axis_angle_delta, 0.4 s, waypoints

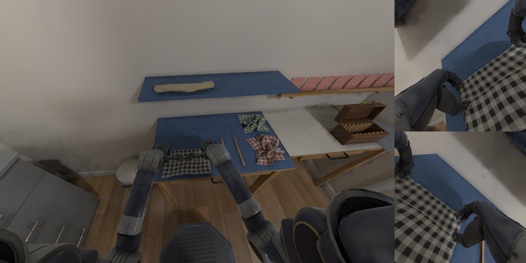R 481 -87 832, 10 1 -100, 99 4 10, 31, tips 15 24 124, 24 70 125, 6 69 125, -10 40 66, -21 39 60. L 481 114 831, 10 -1 -99, -99 3 -10, 31, tips 15 -24 124, 23 -70 125, 7 -70 125, -10 -41 65, -22 -40 59. Base. Head -6 49. Camera 111 -8 1443, 66 -7 -75, -10 -100 0

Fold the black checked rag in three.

right position: -0.2 0.1 2.3; rotation: 0.02 -1.00 0.01 2.7; gripper: 3.1; thumb: 0.0 0.0 0.0; index: 0.0 0.0 0.1; middle: 0.0 0.0 0.0; ring: 0.0 0.0 0.0; little: 0.0 0.0 0.0
left position: -0.2 0.0 2.3; rotation: 0.06 -1.00 0.00 2.7; gripper: 3.1; thumb: 0.0 0.0 0.0; index: 0.0 -0.1 0.0; middle: 0.0 0.0 0.0; ring: 0.0 0.1 0.1; little: 0.0 0.1 0.1
base: 0.0 0.0 0.0
head: -0.1 0.0
